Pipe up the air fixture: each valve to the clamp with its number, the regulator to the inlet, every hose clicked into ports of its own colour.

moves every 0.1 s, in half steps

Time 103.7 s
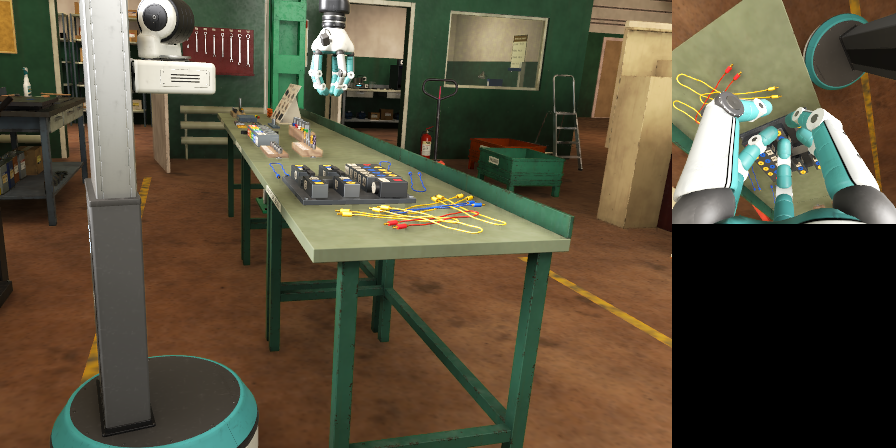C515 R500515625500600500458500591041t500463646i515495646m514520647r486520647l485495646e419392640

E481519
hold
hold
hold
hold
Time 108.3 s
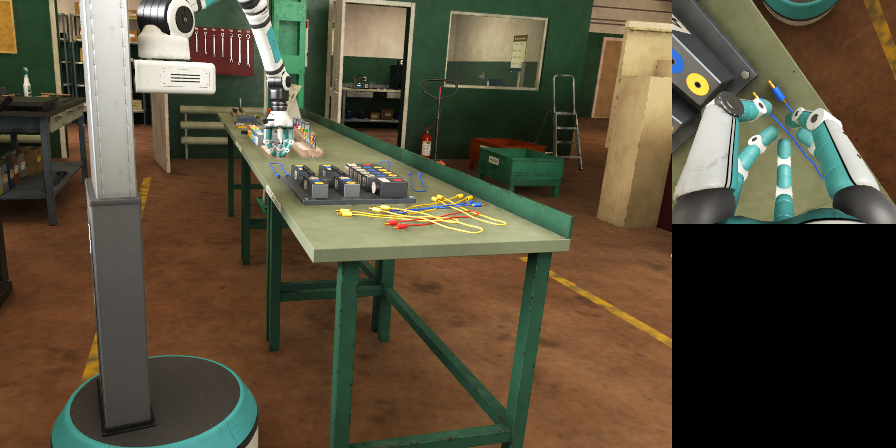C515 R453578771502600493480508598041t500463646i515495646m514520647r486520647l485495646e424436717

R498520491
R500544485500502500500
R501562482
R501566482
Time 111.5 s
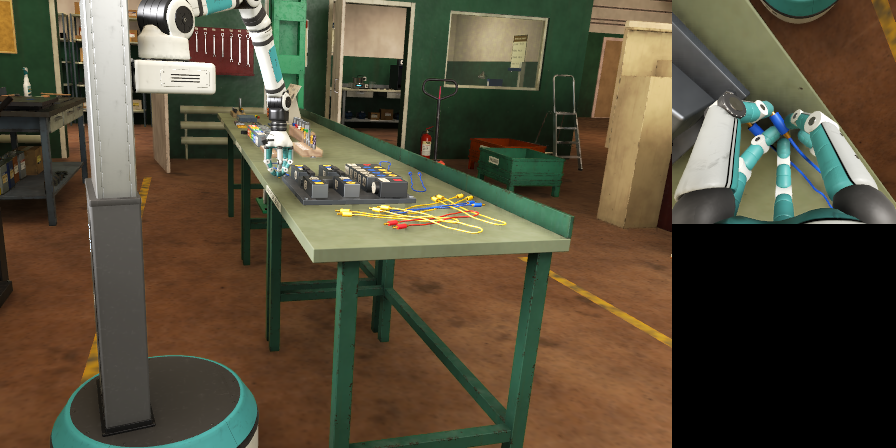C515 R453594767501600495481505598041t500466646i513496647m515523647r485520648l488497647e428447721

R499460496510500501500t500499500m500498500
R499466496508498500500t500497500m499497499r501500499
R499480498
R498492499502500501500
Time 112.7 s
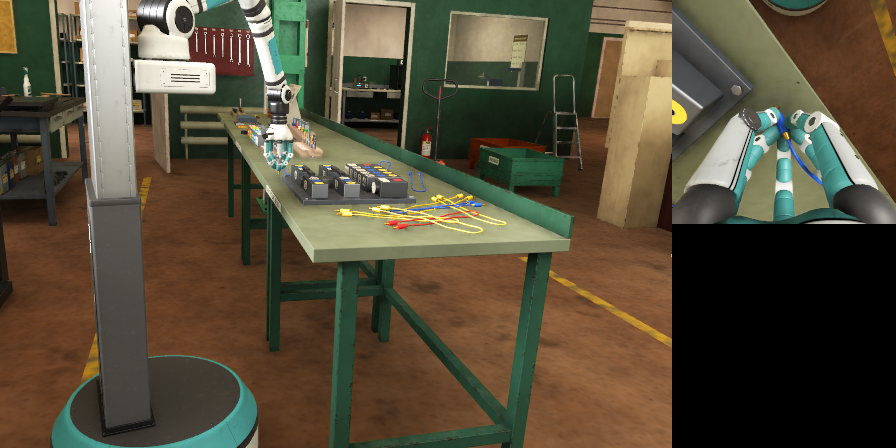C515 R453589767500600500481500598015t500480651i513497647m508511648r492510648l488497647e428440718

Rt500515497m495493498
Rt500512495m497496499
Rt500509493m495493497r505494497
Rt500503495m494490495r507491495
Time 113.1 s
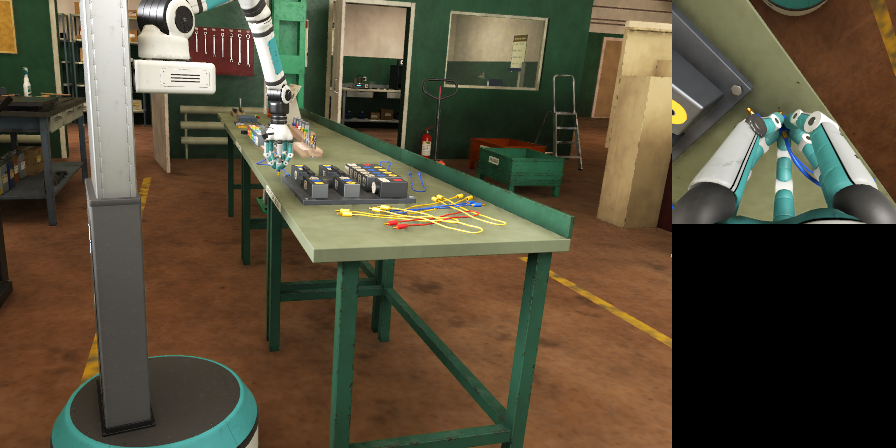C515 R453589767500600500481500598010t500486650i513496647m507510649r493510648l488497647e428440718

Rt500503494m492487493r508489494
Rt500509491m491486491r508488493
Rt500515489i496502498m490487490r509488492
R501494498t500521489i496503498r510488491l504503498
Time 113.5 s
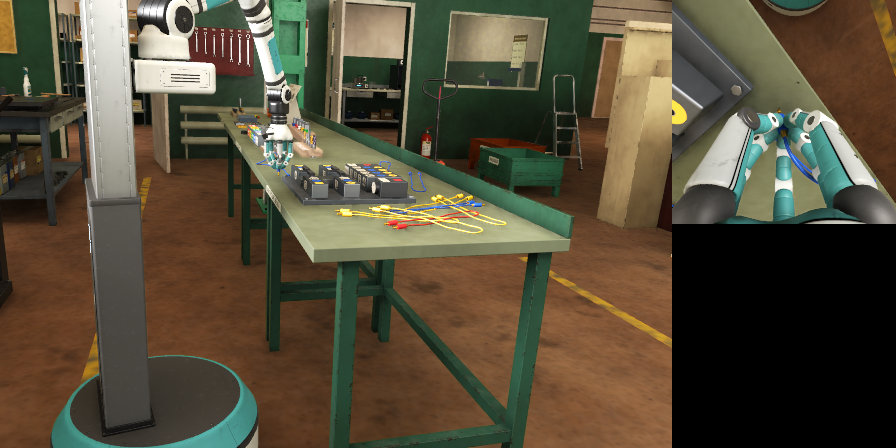C515 R453589767500600500481500598007t500485646i513495647m506507648r494507648l488495647e428440718

R501474498t500525489m490489491r510488490
R499448496t500520494i496503498m490490491r510489491
R499416496t500520494r509489491l504501498
R500396492t500522490r509487490l505500498
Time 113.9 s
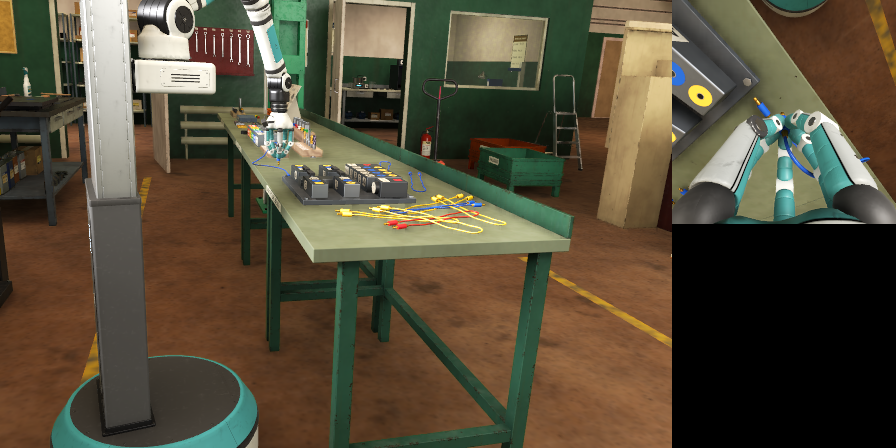C515 R454576767501600500481500598008t500489650i513497647m506510649r494510649l488497647e426432714

R509388476499502502500t500523487m489485489r508485490
R519394456499504502500
R531416430500504500500
R540444407500506500500
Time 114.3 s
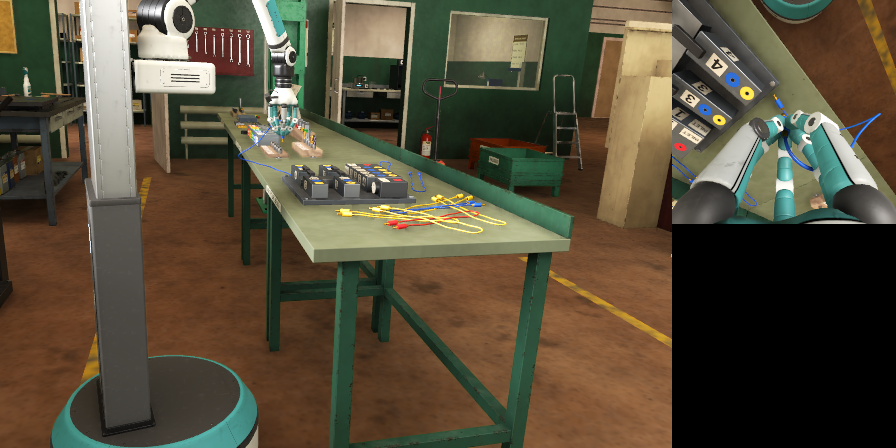C515 R459555755500600500483500599008t500490649i513497647m506511649r494511649l488497647e424415702

R546472395500506500500
R549488391498506499500
R547496389498506499500
R548498387500506500500
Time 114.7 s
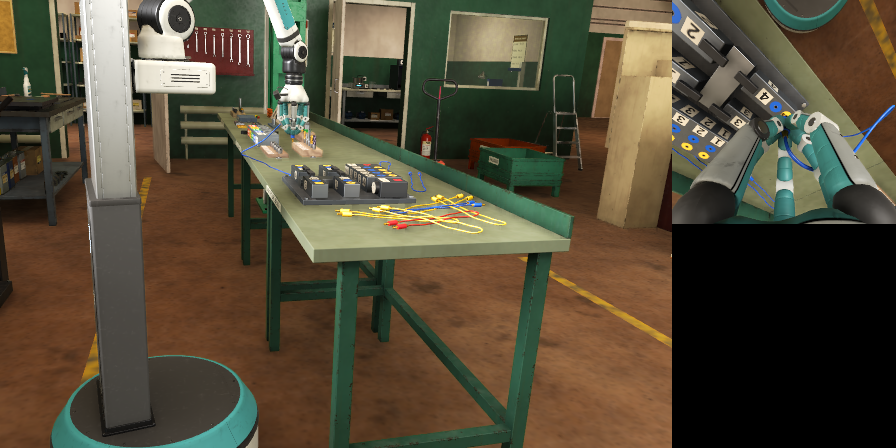C515 R469553732500600500488500599008t500490649i513497647m506511649r494511649l488497647e428408689

R548500387500506500500
R549498389498506499500
R547498389498504499500
R547500389498504499500
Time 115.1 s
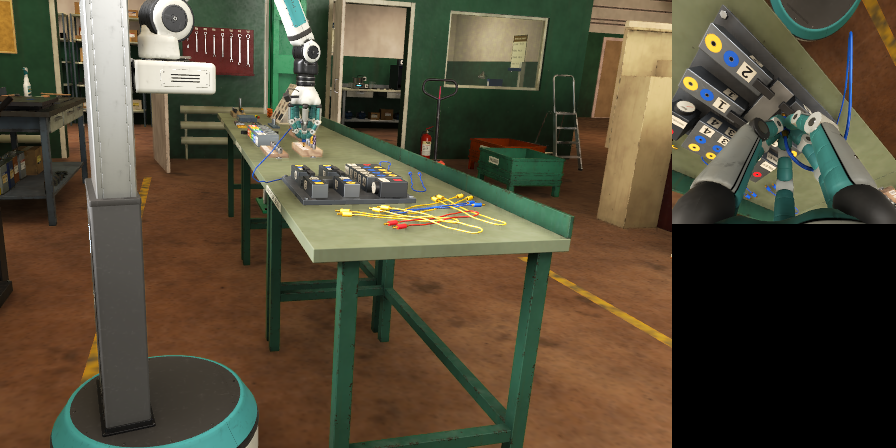C515 R480553708500600501492499600008t500490649i513497647m506511649r494511649l488497647e434405677

R547508389498504499500
R546520395
R536544415500502500500
R525562443
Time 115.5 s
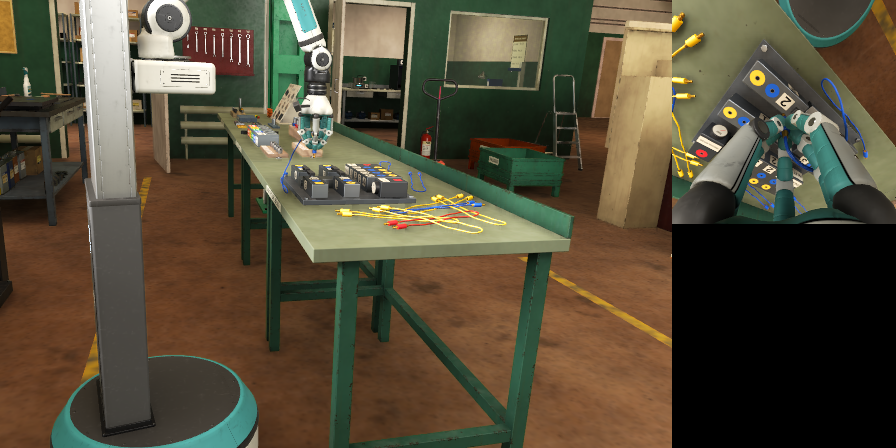C515 R489560687499600501494499600008t500490649i513497647m506511649r494511649l488497647e442407668

R513558470
R503540488
R499518496499500498500
R497504497
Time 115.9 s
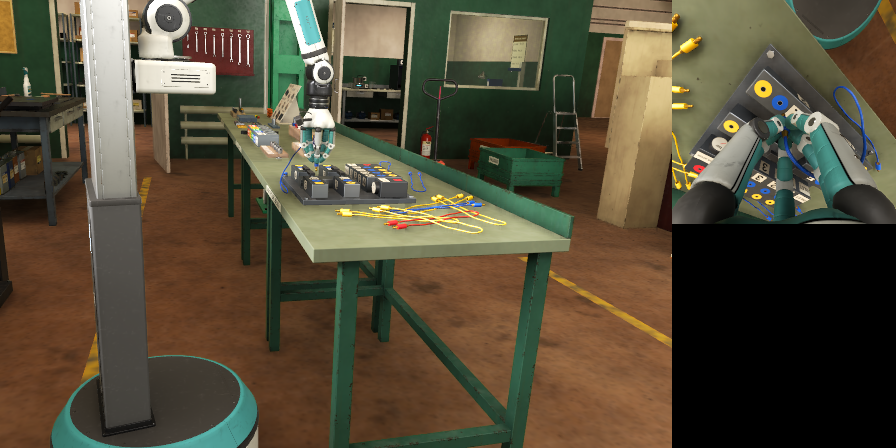C515 R491568685500600500494500600008t500490649i513497647m506511649r494511649l488497647e449413669

R498498499
hold
hold
hold
R496512484
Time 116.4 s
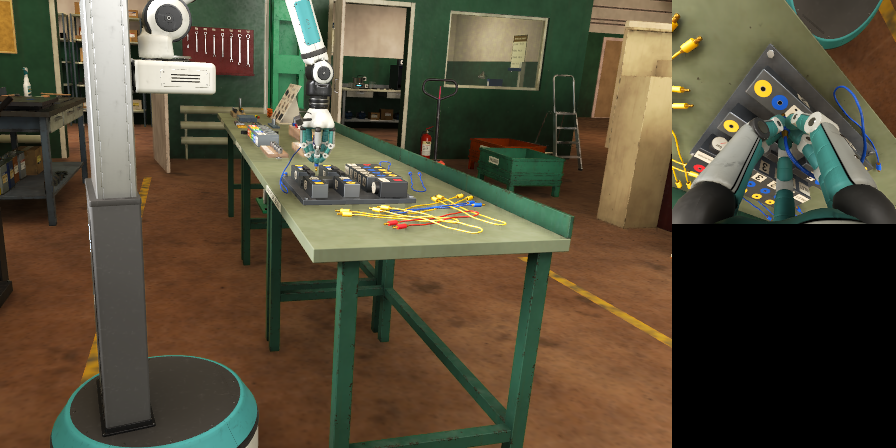C515 R491568685500600500494500600008t500490649i513497647m506511649r494511649l488497647e449413669

R495522474
R497524480
R501520496
R503514503
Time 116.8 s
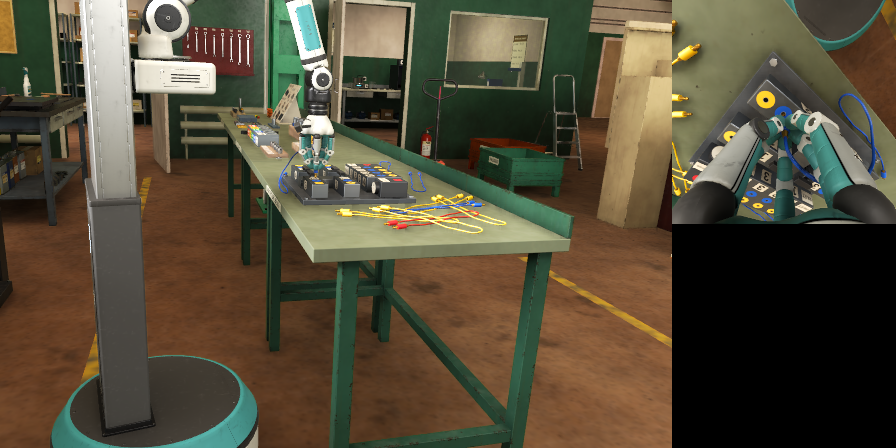C515 R490573682500600500494500600008t500490649i513497647m506511649r494511649l488497647e452417668

R501510504
R501508502
R501506502
R500506500
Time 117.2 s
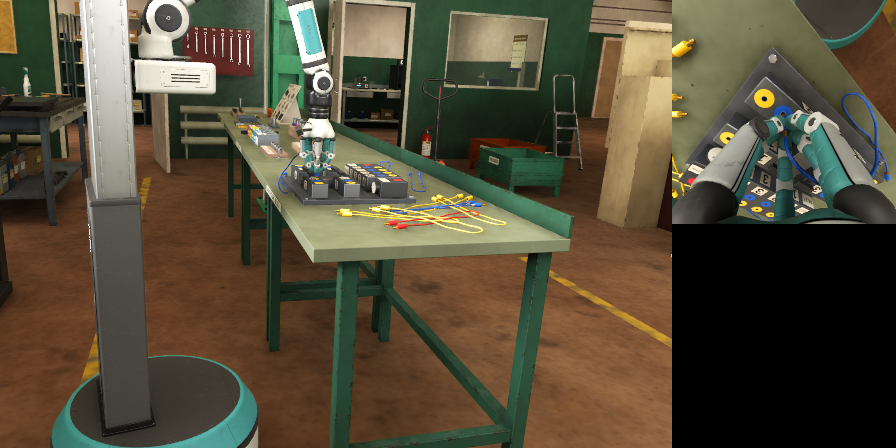C515 R491575683500600500494500600008t500490649i513497647m506511649r494511649l488497647e454419669

R499504498
R499504496506500502500
R500504494510500501500
R500504492512500501500t500500496m498493497r502494497
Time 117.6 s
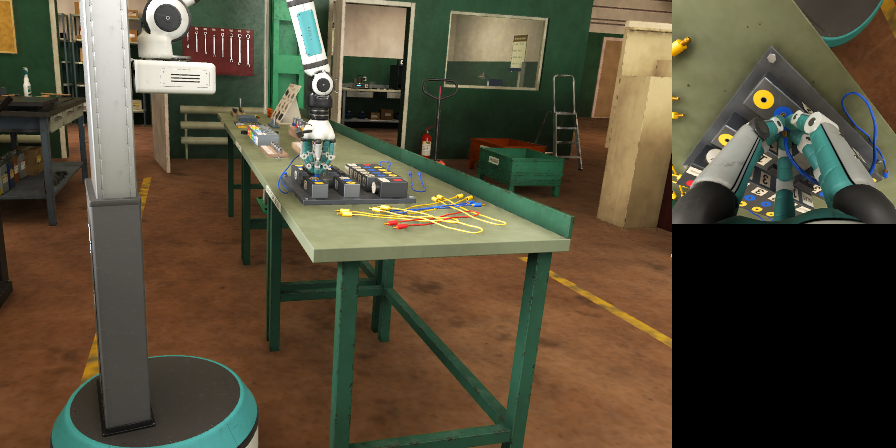C515 R491576683500600503494497600008t500490649i513497647m506511649r494511649l488497647e455419668

R500506494512500501500t500495497m497489494r503490495
R499510496t500491497m496486492r504487492
R497510497t500499494m494484490r506485491l504502498
R497508497t500506494i496503498m493485490r507487491l504504498
